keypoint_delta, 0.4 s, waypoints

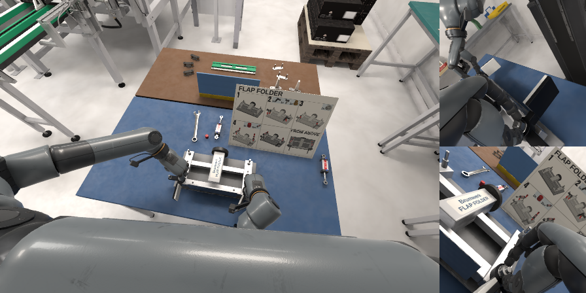R 115 693 203, 1 100 5, 6 -5 100, 2, tips 16 34 123, 25 60 125, 6 45 64, -14 43 57. L -163 693 257, 5 100 -2, -87 6 49, 2, tips 15 -33 123, 25 -59 125, 6 -45 64, -13 -42 57. Base. Head 4 60. Camera 778, 0 87 50, 100 0 0

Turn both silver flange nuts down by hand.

R499499499501500506503501497t505514495i499486494m500500499r500500500 L501499502504500497495501500t504483494i498519492m500500500r500500500 B500500500
